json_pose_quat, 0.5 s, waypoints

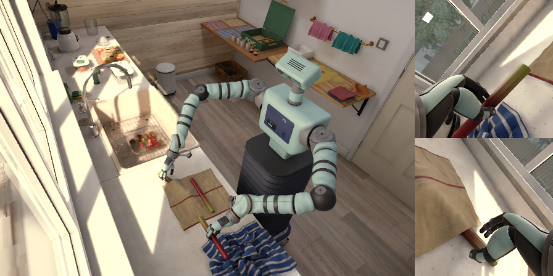R 610 -173 937, 0 1 -100, 93 37 0, 38, tips 13 14 105, 18 65 106, 3 65 105. L 600 248 992, 26 0 -97, -97 1 -26, 17, tips 12 -23 105, 18 -53 105, 3 -52 105. Base. Camera 966 701 2063, -41 -62 -67, -86 51 6
{"right": {"position": [0.610, -0.173, 0.937], "rotation": [0.002, -0.561, -0.828, -0.002], "gripper": 0.038, "thumb": [0.013, 0.014, 0.105], "index": [0.018, 0.065, 0.106], "middle": [0.003, 0.065, 0.105]}, "left": {"position": [0.600, 0.248, 0.992], "rotation": [0.092, -0.699, 0.703, -0.092], "gripper": 0.017, "thumb": [0.012, -0.023, 0.105], "index": [0.018, -0.053, 0.105], "middle": [0.003, -0.052, 0.105]}, "base": [0.000, 0.000, 0.000]}

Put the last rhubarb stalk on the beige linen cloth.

{"right": {"position": [0.610, -0.173, 0.922], "rotation": [0.001, -0.561, -0.828, -0.002], "index": [0.018, 0.065, 0.105]}, "left": {"rotation": [0.092, -0.699, 0.703, -0.093], "gripper": 0.002, "thumb": [0.013, -0.036, 0.102], "index": [0.018, -0.046, 0.103], "middle": [0.004, -0.046, 0.103]}}
